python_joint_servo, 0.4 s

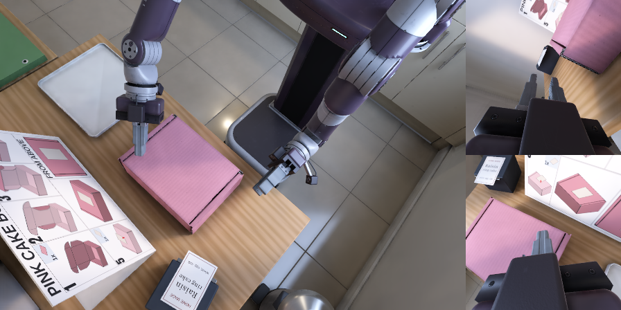R joints -1 60 21 60 -92 -26 64, 681 -84 130, 55 44 -71, 62 -78 -1, 0. L joints 0 60 70 56 -1 -95 -75, 530 183 82, 100 -2 -1, -2 -26 -97, 26. Torso joints 786. Base. Camera 794 223 782, -36 -20 -91, -68 73 11
right.servo_j([-0.013, 1.041, 0.373, 1.048, -1.603, -0.447, 1.109])
right.gripper.move(0.000)
left.servo_j([-0.003, 1.052, 1.220, 0.969, -0.021, -1.658, -1.313])
left.gripper.move(0.026)
torso.move(0.786)
base.move(0.000, 0.000, 0.000)

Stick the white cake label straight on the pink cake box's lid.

right.servo_j([-0.014, 1.037, 0.382, 1.045, -1.588, -0.440, 1.095])
left.servo_j([0.026, 1.228, 0.974, 0.772, -0.017, -1.395, -1.564])
